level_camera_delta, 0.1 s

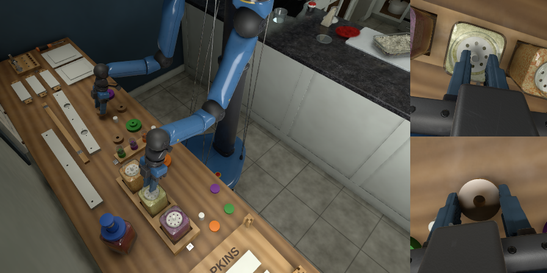R -555 993 974, -27 94 -22, -64 0 77, 51. L -196 867 450, -23 94 -26, -75 0 66, 22. Base. Camera 1913, 1 78 62, 100 -1 0

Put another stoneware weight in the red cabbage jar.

R499464502500465500496 L481480528500504500540 B500500500
